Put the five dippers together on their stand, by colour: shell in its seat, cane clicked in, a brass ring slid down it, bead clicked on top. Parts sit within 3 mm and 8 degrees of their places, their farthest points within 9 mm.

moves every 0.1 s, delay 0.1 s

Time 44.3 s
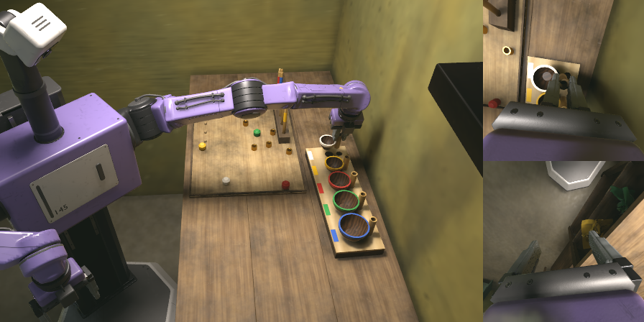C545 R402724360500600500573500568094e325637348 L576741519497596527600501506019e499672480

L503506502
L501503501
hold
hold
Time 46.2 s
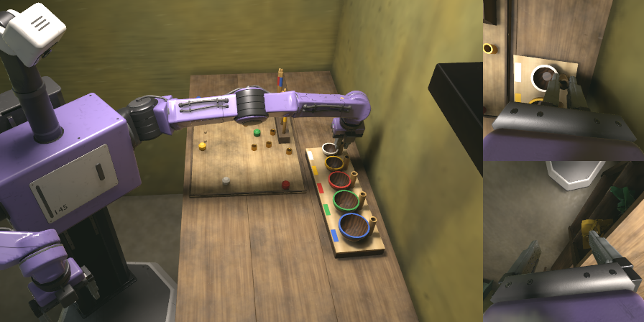C545 R402724360500600500573500568094e325637348 L578750519499596527600500505019e500679482

hold
hold
hold
L500495500
L499487501
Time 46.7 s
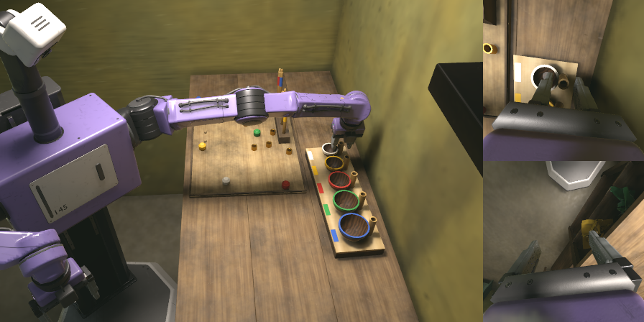C545 R402724360500600500573500568094e325637348 L578750519499596527600500505042e500679482

L495474505498497500500
L488461513495491500500
L478454525492482499500e491465514
L468454538488472497500e489461522
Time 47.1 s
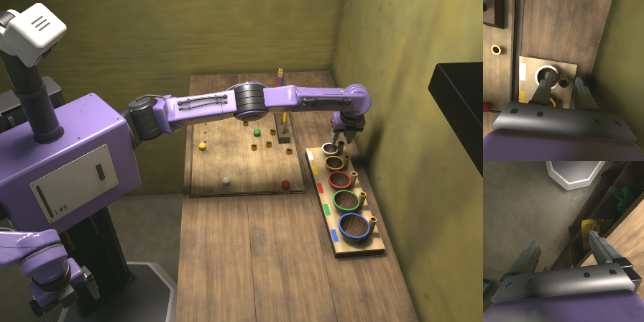C545 R402724360500600500573500568094e325637348 L577743521498597525600500508042e499674483

L460458548485464495500e484458529
L456464554483460494500e480461534
L455468556484459492492
L456470557485459490500
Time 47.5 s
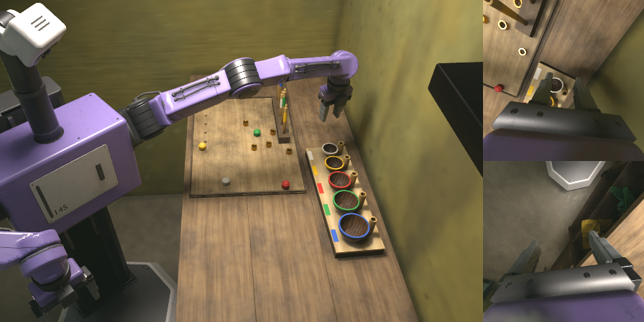C545 R402724360500600500573500568094e325637348 L566728535497600508590499543042e494660491

L457470558487459488500
L457469559488459487500
L457470560490460486500e475476521
L458470562491460485500e483484512
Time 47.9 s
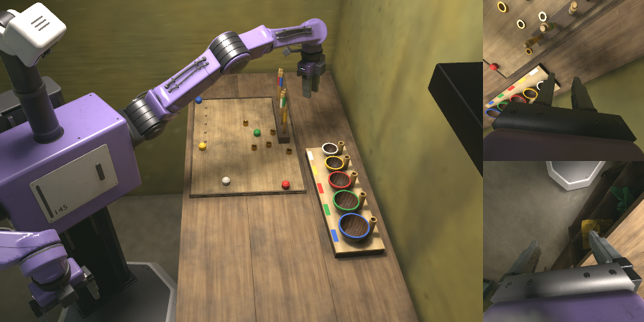C545 R402724360500600500573500568094e325637348 L552718554510599493560499580034e485649502

L460474559494464486500e490492508
L464481554496472489500e496500508
L471491542499481492500e500504508
L481501528500490496500e504508506
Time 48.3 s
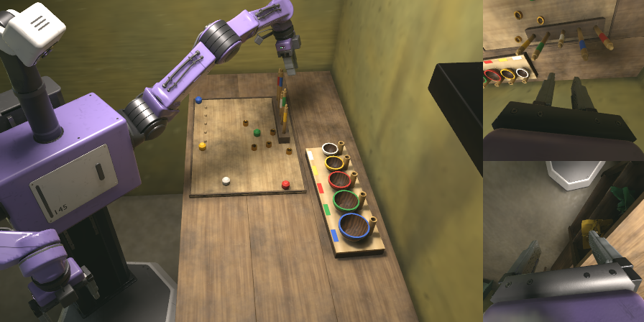C545 R402724360500600500573500568094e325637348 L538709574530595492522501597034e480645506

L490506515e505508503
L496506507
L499504502
hold
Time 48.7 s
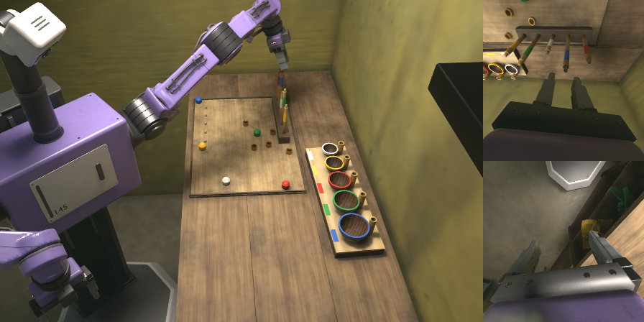C545 R402724360500600500573500568094e325637348 L533710581534594495514501599034e481647508

hold
hold
hold
L500506500
L500515500
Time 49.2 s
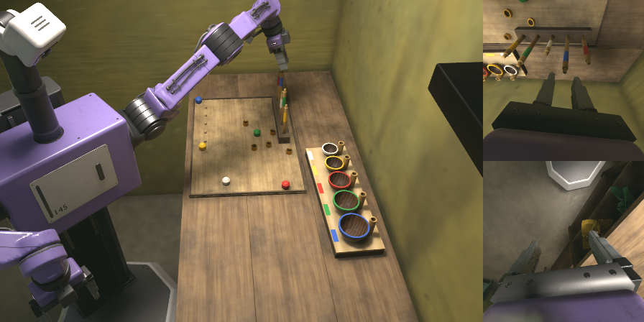C545 R402724360500600500573500568094e325637348 L533710581533594495514500599034e482647508

L500529500
L500541500
L500549500e510517504
L500551500e510519505
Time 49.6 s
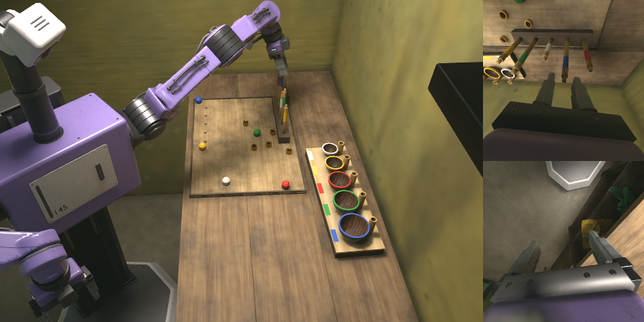C545 R402724360500600500573500568094e325637348 L533718581534594495514501599034e483650509

L500542500e509517504
L500531500
L499517500
L499508500500500500466
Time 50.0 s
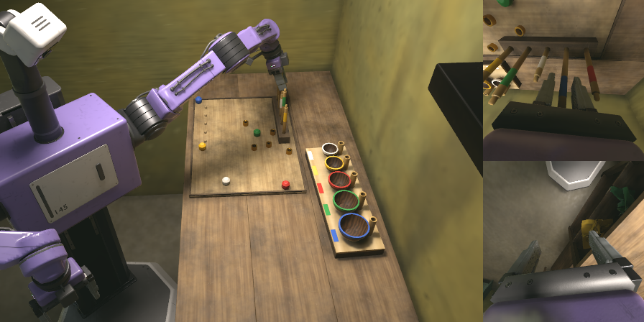C545 R402724360500600500573500568094e325637348 L533733582533594495514501599034e486655510

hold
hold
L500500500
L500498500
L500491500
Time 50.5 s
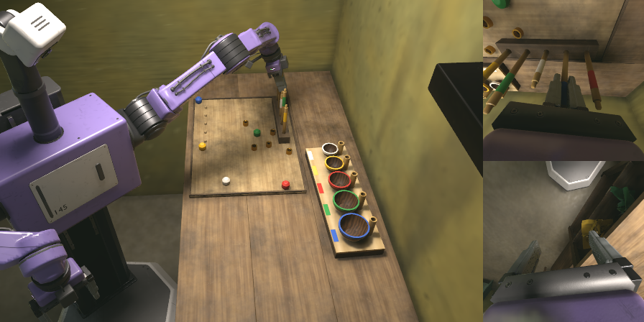C545 R402724360500600500573500568094e325637348 L533735582533594495514501599015e486656510

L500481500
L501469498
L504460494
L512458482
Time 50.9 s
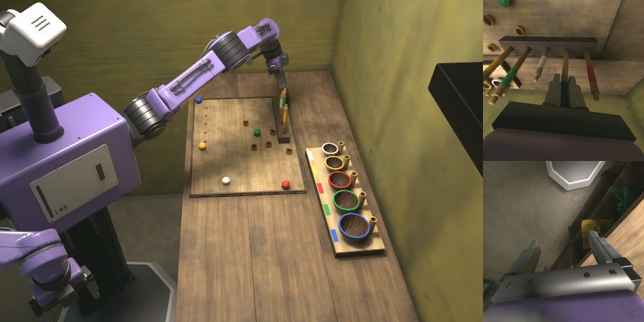C545 R402724360500600500573500568094e325637348 L533730582533594495514501599016e485654510

L523461468e500483473
L534469452500501500500e503485464
L541476441e505489458
L545483435500502500500e506492458
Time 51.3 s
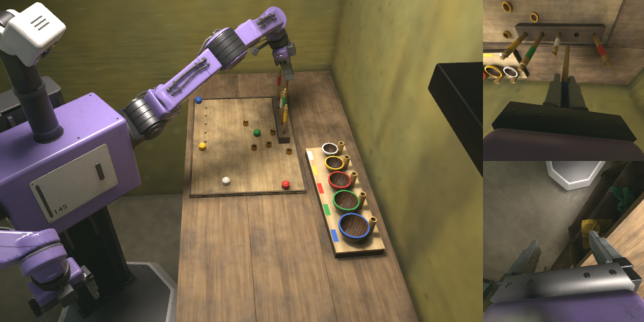C545 R402724360500600500573500568094e325637348 L539717573534594495514500599015e485648502

L547487433500502500500e506496459
L547491432499503500500e505499462
L546493430e505502464
L544494429499503500500e503504464
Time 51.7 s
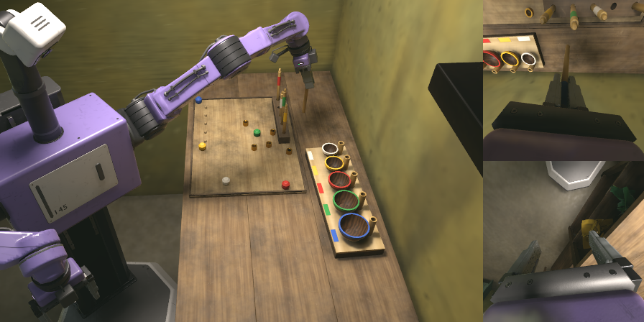C545 R402724360500600500573500568094e325637348 L555712551533594495516500599015e487646488

L541494427e502505465
L538494426500502499500e501505465
L535494424500502499500e500506466
L532493423e499506467
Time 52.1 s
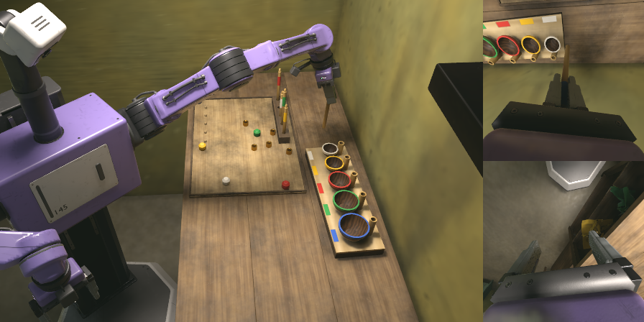C545 R402724360500600500573500568094e325637348 L569710527533594493518500598015e488648476

L528494422500502500500e498507468
L524493421499503500500e497507469
L521494420
L517494418499503500500
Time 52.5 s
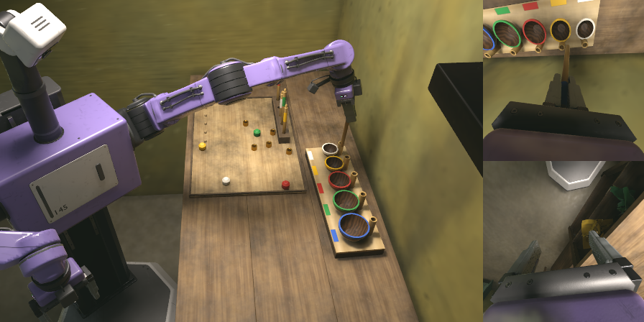C545 R402724360500600500573500568094e325637348 L579708501533594493521500598015e487650465

L514494418
L512494417500502500500e494510472
L510495417500502500500e496513474
L510497417500502500500e497516478
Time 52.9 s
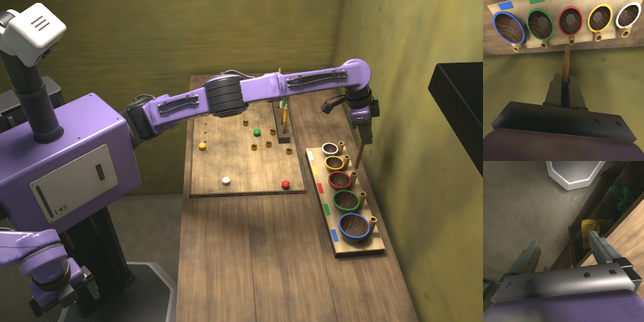C545 R402724360500600500573500568094e325637348 L584706474533594492523500597015e485652455

L509500418500502500500e501518483
L508504426e504520488
L507507437e505521493
L505509456499501499500e505517495
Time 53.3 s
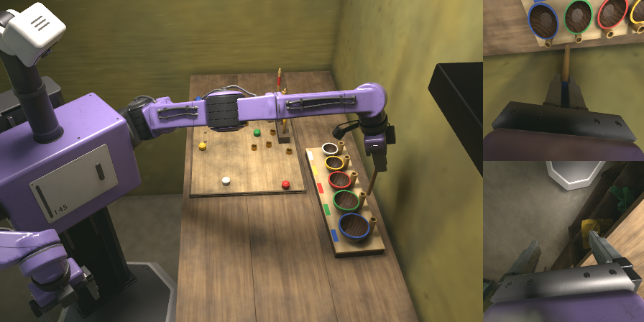C545 R402724360500600500573500568094e325637348 L587706447532594492525500597015e486658449

L503510474
L501508488
hold
L500502499
